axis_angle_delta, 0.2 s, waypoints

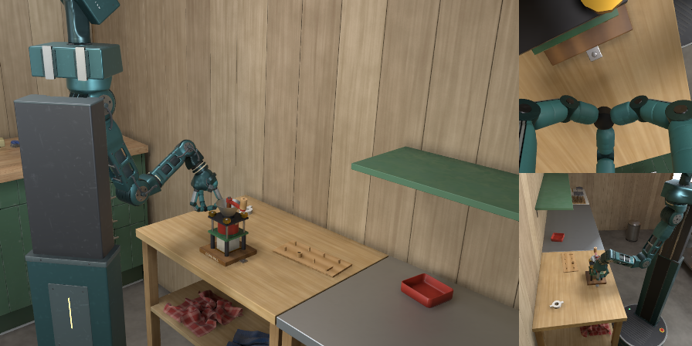R 407 -261 975, 0 -1 -100, 5 100 -1, 14, tips 0 -17 135, 13 7 136, -13 7 135. Base. Camera -1406 -672 1766, 94 11 -33, 12 -99 2

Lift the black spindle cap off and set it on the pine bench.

position: 1.5 0.3 -5.0; rotation: 0.07 -0.02 -1.00 3.3; gripper: 0.0; thumb: 0.0 1.6 -1.2; index: -2.0 -1.2 -1.9; middle: 2.0 -1.3 -1.9
base: 0.0 0.0 0.0
